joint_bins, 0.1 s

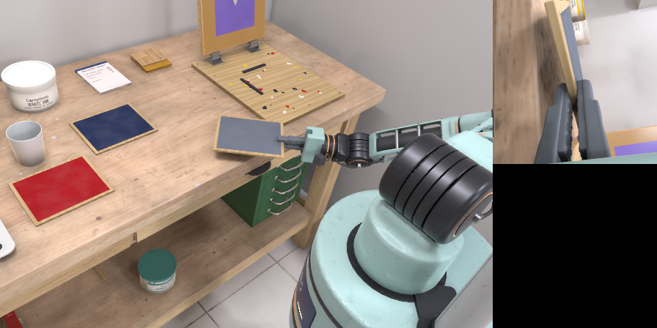R joints 139 94 49 109 34 42 -62, 234 -426 39, 100 2 -1, 1 0 100, 5. Torso joints 244. Camera 337 471 755, -4 -74 -67, -99 -6 12

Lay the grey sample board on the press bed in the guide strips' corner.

136 133 132 128 134 121 123 0 128
